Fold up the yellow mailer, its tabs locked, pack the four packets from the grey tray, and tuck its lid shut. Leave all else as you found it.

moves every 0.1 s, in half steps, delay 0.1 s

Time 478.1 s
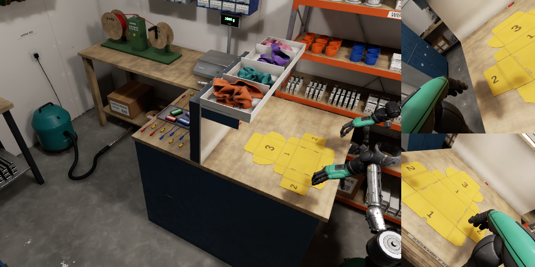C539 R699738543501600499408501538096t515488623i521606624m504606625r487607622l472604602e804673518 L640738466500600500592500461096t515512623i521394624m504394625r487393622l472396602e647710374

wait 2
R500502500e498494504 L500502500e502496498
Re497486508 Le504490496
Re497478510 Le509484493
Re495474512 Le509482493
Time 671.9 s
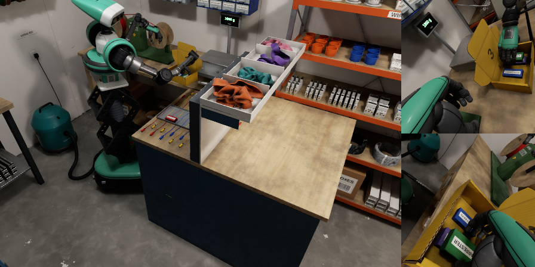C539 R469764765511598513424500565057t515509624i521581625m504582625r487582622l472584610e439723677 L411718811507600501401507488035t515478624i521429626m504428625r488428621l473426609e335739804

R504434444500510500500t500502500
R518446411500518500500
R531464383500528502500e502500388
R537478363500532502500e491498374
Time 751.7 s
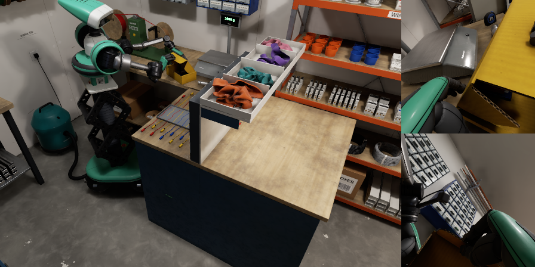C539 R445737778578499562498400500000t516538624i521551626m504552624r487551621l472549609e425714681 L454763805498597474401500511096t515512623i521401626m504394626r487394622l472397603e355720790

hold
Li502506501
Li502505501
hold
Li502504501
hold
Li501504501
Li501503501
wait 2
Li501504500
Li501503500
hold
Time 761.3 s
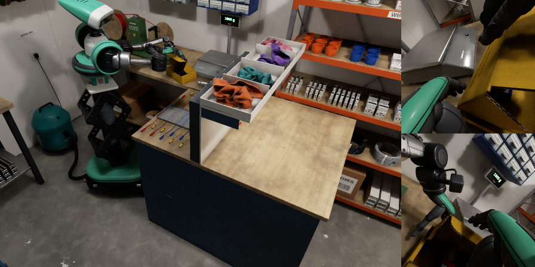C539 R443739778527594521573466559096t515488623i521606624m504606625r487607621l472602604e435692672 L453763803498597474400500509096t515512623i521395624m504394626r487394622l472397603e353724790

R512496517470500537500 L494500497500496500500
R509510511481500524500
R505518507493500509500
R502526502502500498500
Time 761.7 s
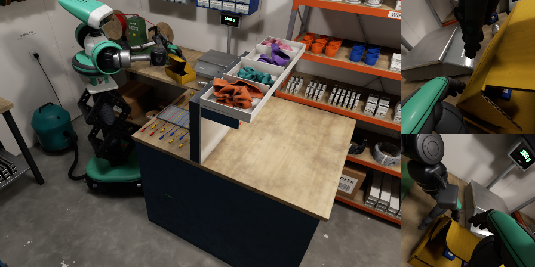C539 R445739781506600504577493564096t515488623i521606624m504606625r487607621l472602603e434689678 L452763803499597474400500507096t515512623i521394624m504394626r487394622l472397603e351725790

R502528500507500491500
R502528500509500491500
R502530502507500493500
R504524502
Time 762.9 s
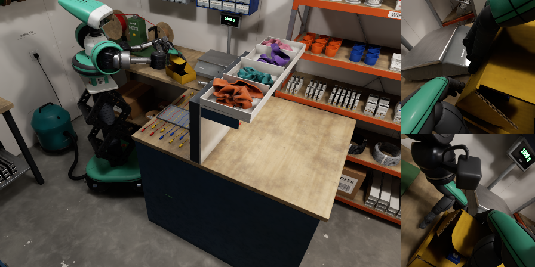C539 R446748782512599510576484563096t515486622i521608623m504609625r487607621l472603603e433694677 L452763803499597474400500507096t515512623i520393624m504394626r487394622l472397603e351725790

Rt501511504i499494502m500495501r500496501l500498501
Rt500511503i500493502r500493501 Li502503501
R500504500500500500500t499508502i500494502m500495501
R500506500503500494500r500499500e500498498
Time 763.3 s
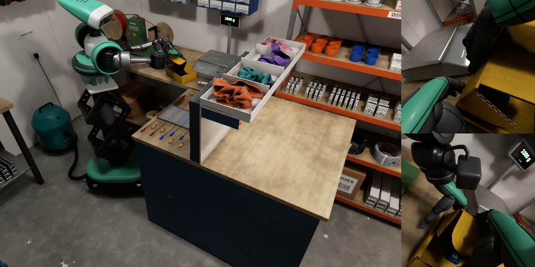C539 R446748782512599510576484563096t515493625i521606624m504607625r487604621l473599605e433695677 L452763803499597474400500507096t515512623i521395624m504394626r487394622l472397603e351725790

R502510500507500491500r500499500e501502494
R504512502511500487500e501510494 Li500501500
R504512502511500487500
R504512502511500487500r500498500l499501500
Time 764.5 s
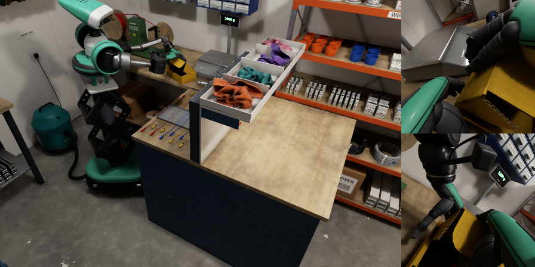C539 R449752785539586532566449555092t516496625i521601626m504604626r487600621l473600605e432703674 L452763803499597474400500507096t515512623i521394624m504394626r487394622l472397603e351725790

R508506505514500485500 Li501508502
R506506503513500487500l500501500 Li501509503
R506506503513500487500t499501500l500501499 Li501511503
R508506505514500485500 Li501512503
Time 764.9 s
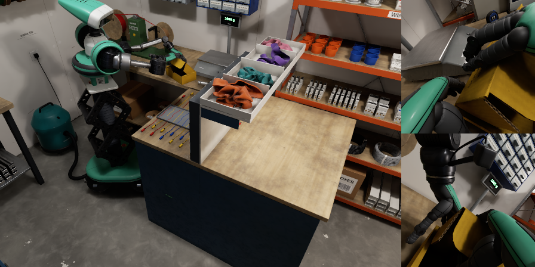C539 R450752786548578540560437550091t516496625i521601626m504604626r487600621l472602604e431706674 L453763803499597474400500507096t515512623i521396624m504394626r487394622l472397603e352725790

R508506505514502485500l499498501 Li501512503
R508506505514502485500t500503501l499500500
R508506505514500485500
R508506505514500485500
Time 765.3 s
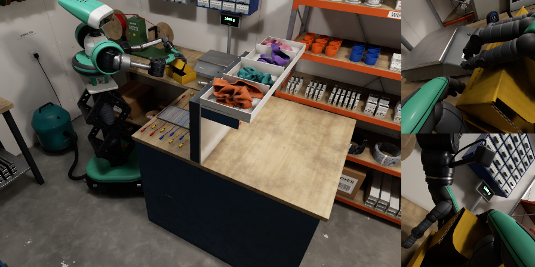C539 R451752787557568546552427544094t515494625i521601626m504604626r487600621l472600605e430709675 L453763803499597474400501506096t515512623i520398625m504394626r487394622l472397603e352725790

R508506505516500486500e491512511
R508506505516500486500
R507506507516500486500
R506506505511500491500
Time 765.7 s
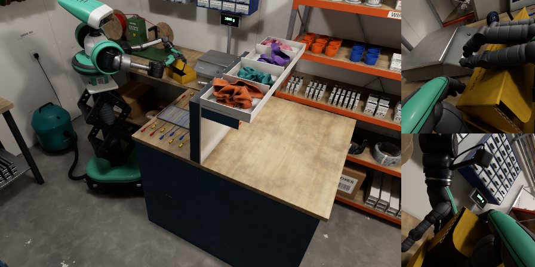C539 R453752787564556553542417537094t515494625i521601626m504604626r487600621l472601604e428712677 L453763803499597474400501506096t515512623i520399625m504394626r487394622l472397603e352725790

Li502510502
hold
hold
Rt499504501l500499501
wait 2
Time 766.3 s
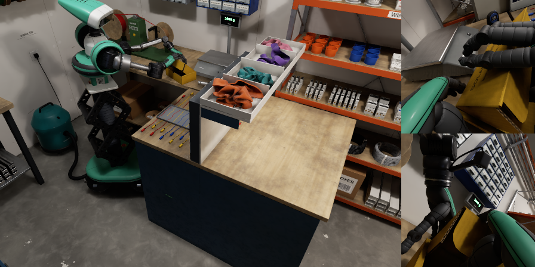C539 R453752788566552554539415534093t514495625i521602626m504604626r487600621l472601604e427713677 L453763803499597474400501506096t515512623i521399625m504394626r487394622l472397603e352725790

Rt500503501l500501500
Rt501503501i500499500
hold
Ri500501500l500498501
hold
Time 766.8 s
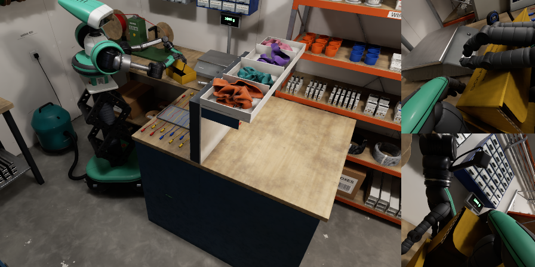C539 R453752788566552554539415534093t515494625i521599626m504604626r487600621l473602604e427713677 L453763803499597474400501506096t515512623i521399625m504394626r487394622l472397603e352725790

Ri500504499l499498501
Ri500502500l499498501
hold
Rt500504501i500499500
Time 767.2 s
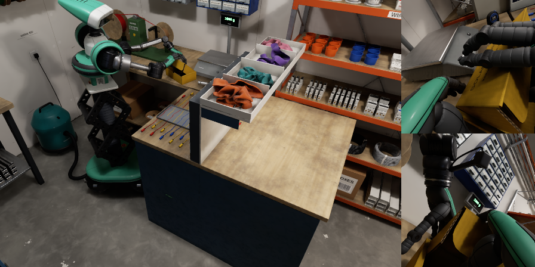C539 R453752788566552554539415534094t515494625i521602625m504604626r487600621l472600604e427713677 L453763803499597474400501506096t515512623i521399625m504394626r487394622l472397603e352725790

Rl500499500
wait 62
R508500505504500500500
R509498507506500497500
R513494509509500493500
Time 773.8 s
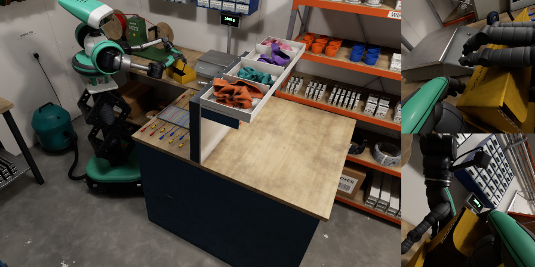C539 R453752788567551555538414533093t515495625i521601625m504604626r487600621l472601604e427713678 L453763803499597474400501506096t515512623i521399625m504394626r487394622l472397603e352725790

R517490512511500491500
R519486514513500487500
R519486512516500486500
R517488512516500484500
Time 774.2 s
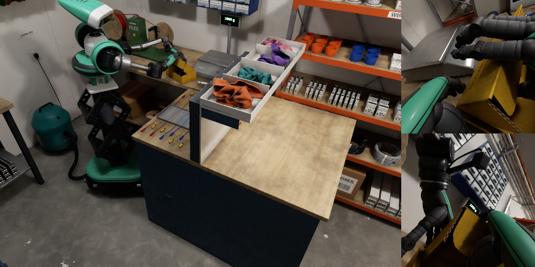C539 R456749790570542557531409528093t515495625i521601625m504604626r487600621l472601604e426714680 L453763803499597474400501506096t515512623i521400626m504394626r487394622l472397603e352725790

R517488512516500482500
R513490509514500485500
R509492507511500491500
hold
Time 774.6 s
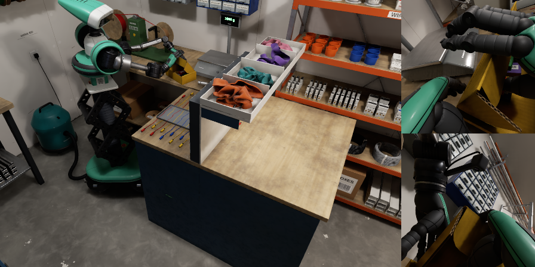C539 R459746792575527561520404519092t515495625i521601625m504604626r487600621l472600604e423716684 L453763803499597474400501506096t515512623i521401626m504394626r487394622l472397603e352725790

R504498502504500498500
Li500508502
hold
hold
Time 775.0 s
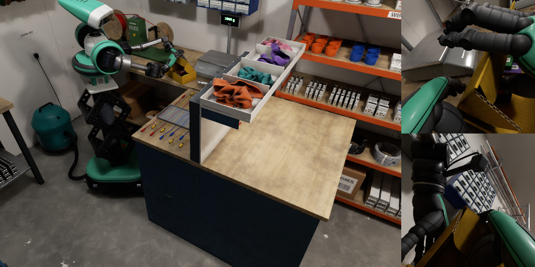C539 R459745792575524561517403517092t515495625i521601625m504604626r487600621l472600605e422716685 L453763803499597474400501507096t515512623i521402626m504394626r487394622l472397603e352725790

Li500507501
hold
Li500506501
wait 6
Li501507501
hold
hold
Li500508502
hold
Li500507502
hold
Li501506501
Li501506501
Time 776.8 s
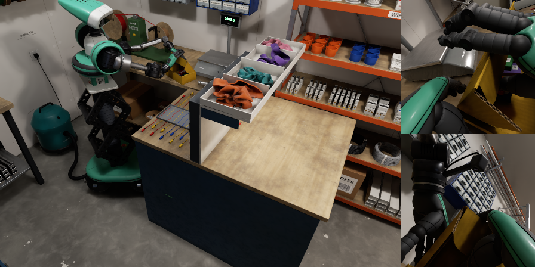C539 R459745793575524561517403517092t515496625i521601625m504604626r487600621l472600605e422716685 L452763803499597474400501507096t515512623i521401626m504394626r487394622l472397603e352725790

Li501505501
hold
Li501504501
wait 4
Li501504501
hold
hold
Li500504500
Li500503500
hold
Li500505502
Li500507502
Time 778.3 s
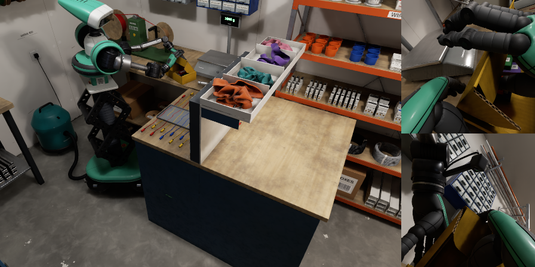C539 R459745793575524561517403517092t515496625i521601625m504604626r487600621l472600605e422716685 L452763803499597474400501507096t515512623i521400626m504394626r487394622l472397603e351725790

Li501506501
Li501505501
hold
hold
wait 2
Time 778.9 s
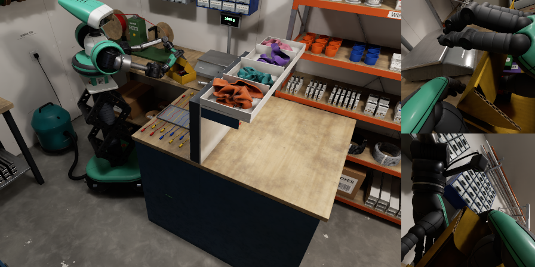C539 R459745793575524561517403517092t515496625i521601625m504604626r487600621l472600605e422716685 L452763803499597474400501507096t515512623i521402626m504394626r487394622l472397603e351725790

Li501505501
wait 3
Li501505501
hold
hold
Li501506501
hold
Li501507502
Li500507502
hold
hold
Li501506501
hold
Li501505501
R502500500500500502500r500501500
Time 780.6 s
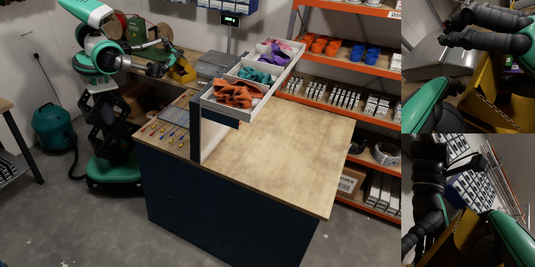C539 R459745793575524561517403517092t515496625i521601625m504604626r487600621l472600605e422716685 L452763803499597474400501507096t515512623i521402626m504394626r487394622l472397603e352725790

R502502500497500506500t500499500i500502500m500501500r500502500l500501499
R500504498495500512500t500495499i500503500m500502500r500505500l500503498e511488491 Li501505501
R497504494488500519500t500493498i500504499r500506500
R493506493481500526500t500494498
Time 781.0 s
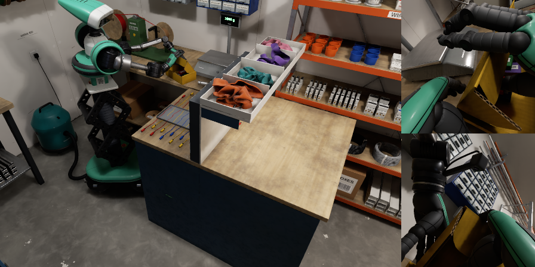C539 R459746792574530560522405521096t515492624i521604625m504605626r487604621l473601604e424715684 L452763803499597474400501507096t515512623i521401626m504394626r487394622l472397603e351725790

R491506493479500528500 Li501505501
R491506491479500528500t500498499l499503498
R489504491479502528500
R489502491479502528500l499504498e516474484
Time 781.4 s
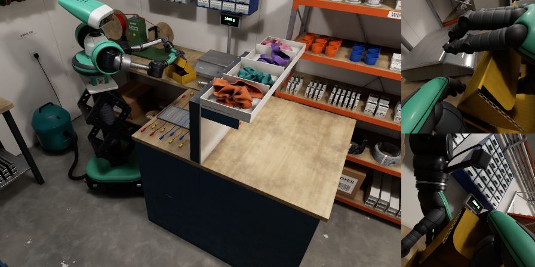C539 R456748790564556552543417536096t515487622i521606624m504606626r487607621l473601604e429711677 L452763803499597474400501507096t515512623i521402626m504394626r487394622l472397603e351725790

R487500489479500528500l498504498
R487496489477500528500l498505497 Li500504501
R485494488479500526500t500501500l499502499
R483490488482500522500l501500500
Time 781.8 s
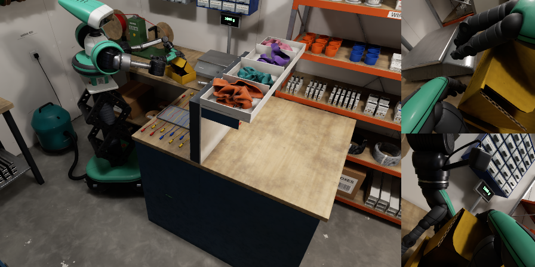C539 R452749787551576542558435548096t515486622i521606624m504606626r487607621l472605602e431705674 L452763803499597474400500507096t515512623i521404627m504394626r487394622l472397603e351725790

R481482486486500515500t500501500 Li500502500
R480474484493500507500t500501500e509476489
R478470484500500502500t500501501
R478468482502500498500t500500501l499500500 Li500501501
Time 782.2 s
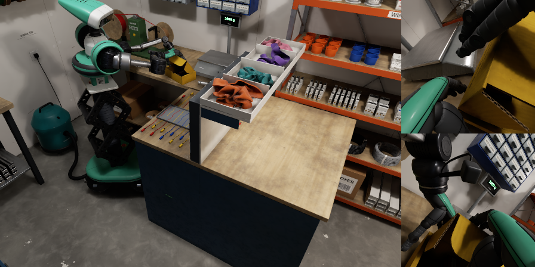C539 R448744783545581537563442552096t515488622i521606624m504606626r487607621l473605602e433701672 L452763803498597474400500507096t515512623i521405627m504394626r487394622l472397603e351725790

R480466484502500496500 Li500502501
R479468486503502494500 Li499500500
R483476488502502496500 Li500499499
R489484491502500498500l500501499 Li500496499
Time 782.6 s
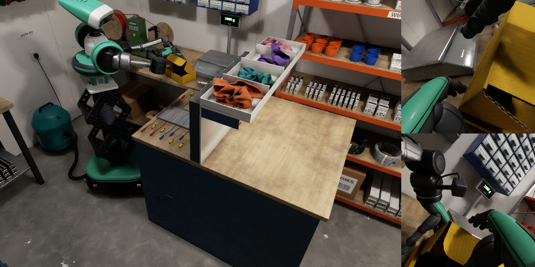C539 R443738780548579538561439550096t515488623i521606624m504606626r487607621l472603603e434700669 L452763803498597474400500507096t515512623i520405627m504394626r487394622l472397603e351725790

R496490496 Li500491498
Li500491498
hold
hold
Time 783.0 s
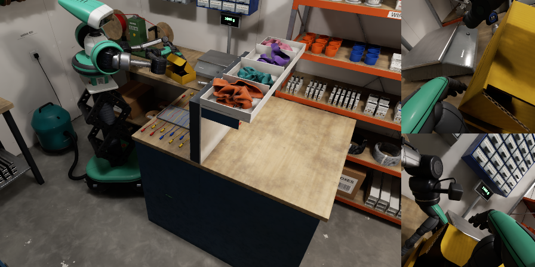C539 R443737780548579539561438550096t515488623i521606624m504606626r487607621l473601604e434700669 L452763803498597474400500507096t515512623i521395625m504394626r487394622l472397603e351725790

hold
Ri500499500r500499500l499501500 Li500499500
R500498500498500502500t500506501i500494501m500494499r500493500l500494503 L496500498
R500496500498498504500t500511501i500489501m500489499r500488500l500490505 L494500497500498500500
R502492498495498508500t500513501i500486501m500488500r500488500 L492500497500496500500
R504490496491498509500t500513500i500488500m500487500r500488500l500490502e506478497 L492498497500496500500
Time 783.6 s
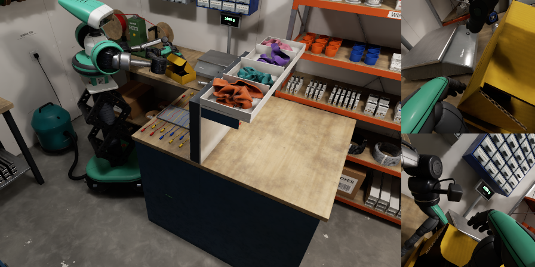C539 R443736780546580538562440551085t515497624i521596625m504597625r487597621l473593608e434699669 L451763803499597474400500506096t515512623i521396625m504394626r487394622l472397603e351726790

R504488496489498511500t500512500i500489500m500487500r500487500l500495501 L492500497500496500500
R504488496489496511500t500505500i500499500m500499500r500494500l499499500 L494500499500496500500
R504486496491496511500t501519499i500491500m500496500r500495500l499500499 L496500500
R504486496491496511500t500503500i500496500m500496500l499503498
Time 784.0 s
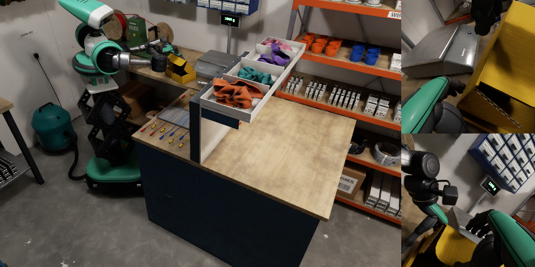C539 R444734779537587532565451557058t515512624i521584626m504587625r488584621l473583611e436694667 L450763802500597474400500503096t515512623i521395624m504394626r487394622l472397603e348728790

R502490498493498509500t500512499i500492500m500494500l499502498 Li501498499
R500494500495498506500t499494500i500501500m500498500l499502499
R500496500l499502499
Rl500501499
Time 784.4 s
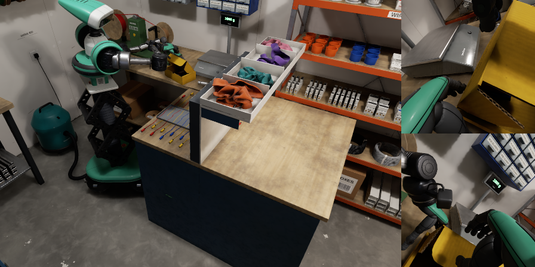C539 R444732779533590530566456560052t515514624i521581626m504582625r488582621l473584610e436692667 L450764802500597474400500503096t515512623i521397625m504394626r487394622l472397603e348728790

Rl500500499 Li500496499
hold
hold
Li499500500
